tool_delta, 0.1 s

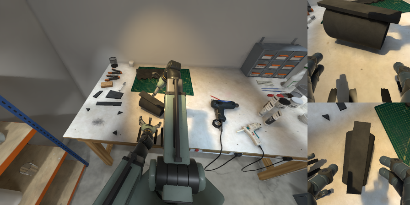R 16 558 622, -36 90 25, 43 -8 90, 74, tips 0 -46 146, 12 45 147, -12 45 147. L -25 712 478, 6 50 87, 97 16 -16, 126, tips 0 72 146, 12 -71 147, -12 -71 147. Camera 785, 0 74 68, 100 0 0

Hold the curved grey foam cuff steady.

done
